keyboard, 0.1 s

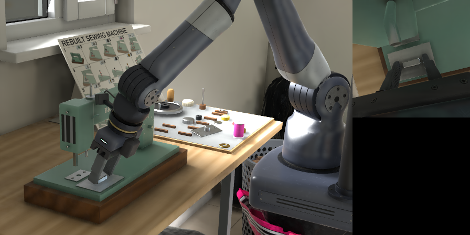R -141 480 1133, -36 91 19, 47 0 89, 45. Base. Camera 558, 1 29 96, 100 -4 0

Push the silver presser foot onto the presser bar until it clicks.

> d6 r9 w3 e2
